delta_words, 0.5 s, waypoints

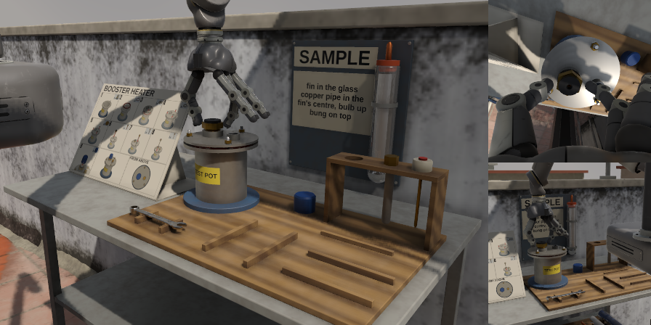R -76 170 1054, 2 100 -3, 89 -3 -45, 60, tips 0 -43 176, 30 125 157, 0 40 178, -30 124 158. Base. Camera 385, 0 26 97, 100 0 0

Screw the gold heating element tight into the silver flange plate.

R right 1 away 1 tipnear 1 ccw 62 tipleft 2 open 1t500501500i500500500m500501500r500501499 B500500500
